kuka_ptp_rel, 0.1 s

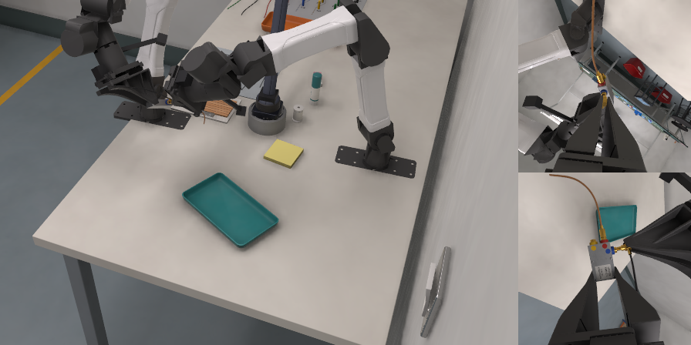R joints -9 -28 118 72 53 22, 240 -213 194, 34 55 -76, 30 70 64, 29. L joints 55 16 88 24 46 2, 235 -153 202, -23 -86 -45, 89 -1 -45, 7. Camera 1264 280 1028, -71 -17 -68, -26 96 4

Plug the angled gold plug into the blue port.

R: PTP_REL {A1 0.34, A2 0.00, A3 0.00, A4 -0.09, A5 0.20, A6 0.00}
R: GRIP(19.0)
L: PTP_REL {A1 0.00, A2 0.00, A3 0.00, A4 0.21, A5 0.00, A6 0.00}
L: GRIP(0.0)
